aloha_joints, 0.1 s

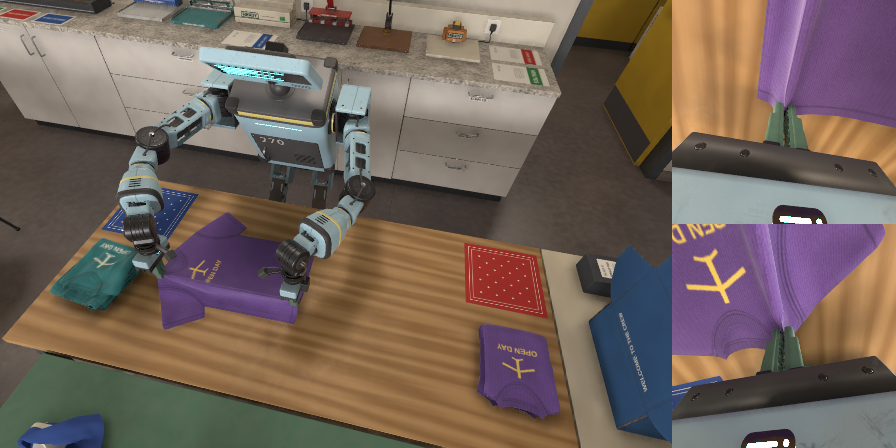R joints 120 22 -107 49 100 -75 -64, 685 -245 859, 6 0 -100, 100 0 6, 4. L joints 106 17 -72 49 70 -90 -61, 684 196 860, 7 0 -100, -100 1 -7, 4. Torso joints 389. Base. Camera 1240 407 1865, -66 -11 -74, -21 98 4
[1.851, 0.300, -1.254, 0.854, 1.224, -1.563, -1.064, 0.04, 2.093, 0.383, -1.871, 0.857, 1.752, -1.315, -1.111, 0.04, 0.389, 0.000, 0.000, 0.000]

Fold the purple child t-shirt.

[1.870, 0.341, -1.240, 0.944, 1.212, -1.578, -1.022, 0.05, 2.141, 0.429, -1.862, 0.963, 1.718, -1.300, -1.048, 0.05, 0.389, 0.000, 0.000, 0.000]
